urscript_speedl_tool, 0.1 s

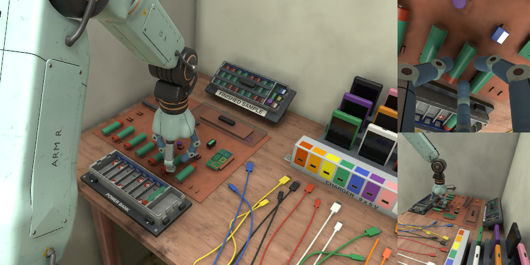R -36 580 629, 0 100 0, 77 0 -63, 32, tips 0 -24 147, 21 12 147, -21 12 147. Camera 608, 2 62 78, 100 -4 0

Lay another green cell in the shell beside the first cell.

speedl(in_tool([-0.002, 0.000, 0.038, 0.00, -0.02, -0.08]), a=5)
rq_move(197)
set_thumb([0.000, 0.000, 0.000])
set_index([0.000, 0.000, 0.000])
set_middle([0.000, 0.000, 0.000])
